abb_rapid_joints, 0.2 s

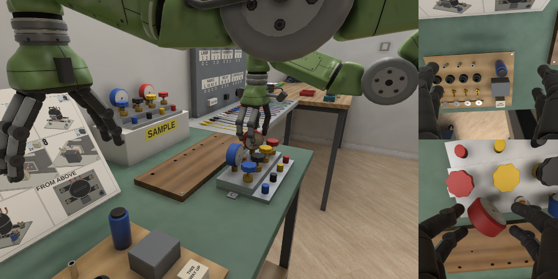R joints -5 -11 37 84 123 144 39, 455 -167 80, 0 0 -100, 2 100 0, 62, tips 18 -39 147, 18 39 146, -18 39 147, -18 -38 146. L joints 16 -2 70 41 124 142 -161, 529 323 179, 0 0 -100, 0 -100 0, 126, tips 18 74 147, 18 -74 147, -18 -74 147, -18 74 147. Torso joints 829. Base. Camera 156 473 323, 55 -76 -35, -81 -59 0
T_ROB_R: MoveAbsJ [-4.6,-10.9,37.5,84.1,123.4,143.5,38.9], vmax, fine, tool0;
T_ROB_R: g_MoveTo 61.5;
T_ROB_R: Set_thumb [18.3,-38.9,146.6];
T_ROB_R: Set_index [18.4,38.6,146.4];
T_ROB_R: Set_middle [-18.4,38.6,146.6];
T_ROB_R: Set_ring [-18.4,-38.4,146.4];
T_ROB_L: MoveAbsJ [15.7,-1.6,70.3,41.3,124.4,142.1,-161.2], vmax, fine, tool0;
T_ROB_L: g_MoveTo 126.1;
T_ROB_L: Set_thumb [18.4,74.0,146.6];
T_ROB_L: Set_index [18.4,-74.1,146.5];
T_ROB_L: Set_middle [-18.4,-74.1,146.5];
T_ROB_L: Set_ring [-18.4,74.1,146.5];
Set_torso [828.6];
Set_base [0.0,0.0,0.0];

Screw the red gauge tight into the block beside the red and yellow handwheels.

T_ROB_R: MoveAbsJ [-4.6,-13.2,42.2,80.5,125.2,141.0,10.8], vmax, fine, tool0;
T_ROB_R: g_MoveTo 61.8;
T_ROB_R: Set_thumb [18.3,-38.2,146.8];
T_ROB_R: Set_index [18.4,39.2,146.3];
T_ROB_R: Set_middle [-18.4,38.5,146.7];
T_ROB_R: Set_ring [-18.4,-38.6,146.3];
